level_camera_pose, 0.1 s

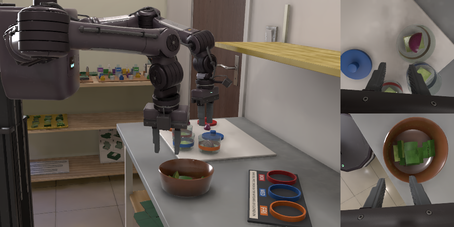R -1 355 992, 3 98 19, 98 0 -18, 42. L 136 384 1371, 5 100 -5, -62 -1 -79, 40. Base. Camera 490, 1 25 97, 100 -2 0
R500589498503598519598500482042 L534596593505600495438499421040 B500500500

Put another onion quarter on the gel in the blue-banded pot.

R500589498503598518598500482042 L530597609504600496450498413040
